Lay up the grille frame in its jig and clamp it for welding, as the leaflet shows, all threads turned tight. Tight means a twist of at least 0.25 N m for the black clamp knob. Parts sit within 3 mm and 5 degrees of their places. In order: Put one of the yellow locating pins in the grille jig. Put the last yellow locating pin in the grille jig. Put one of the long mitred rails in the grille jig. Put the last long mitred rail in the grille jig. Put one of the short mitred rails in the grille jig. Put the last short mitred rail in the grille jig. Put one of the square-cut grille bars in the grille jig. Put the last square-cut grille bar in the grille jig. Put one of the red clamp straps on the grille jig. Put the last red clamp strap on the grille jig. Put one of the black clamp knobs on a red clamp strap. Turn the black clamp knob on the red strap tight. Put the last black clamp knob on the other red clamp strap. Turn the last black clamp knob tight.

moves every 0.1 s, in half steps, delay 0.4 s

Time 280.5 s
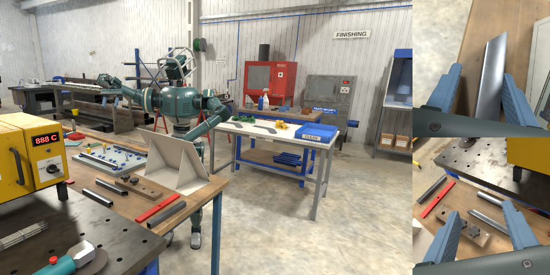C516 R373562575512553416401499486049e326533685 L496656586559570459443500418046e525573614

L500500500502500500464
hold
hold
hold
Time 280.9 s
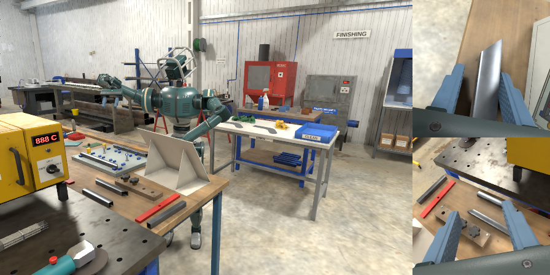C516 R373562575512553416401500486049e326533685 L496656586559569458443500418036e525573614

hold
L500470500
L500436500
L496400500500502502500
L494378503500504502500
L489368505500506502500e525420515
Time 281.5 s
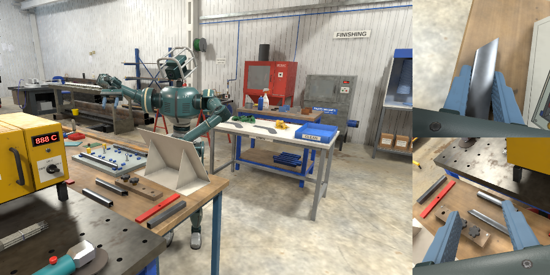C516 R373562575512553416401500486049e326533685 L496656586559570459443500418025e525573614

L487368505502508500500e520420518
L485368504502512500500e515412526
L483368504502512502500e508394535
L481368506502514502500e501388546
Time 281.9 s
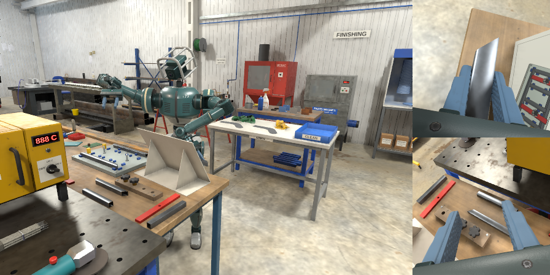C516 R373562575512553416401499486049e326533685 L495636586558570458441500419025e530561615

L481368506502514502500e504400551
L481372506502514502500e504410555
L483378506500512502500e506428551
L485404506500510502500e506454539
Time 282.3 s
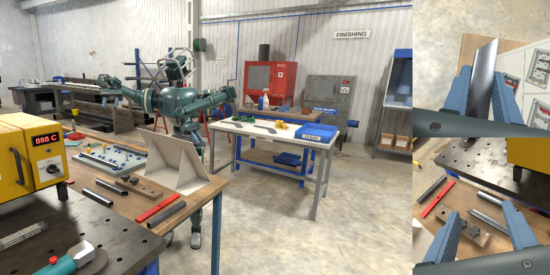C516 R373562575512553416401500486049e326534685 L493608587554571454435500424025e533542620

L492434503502508502500e503468530
L496466500e500480518
Le499492506
hold
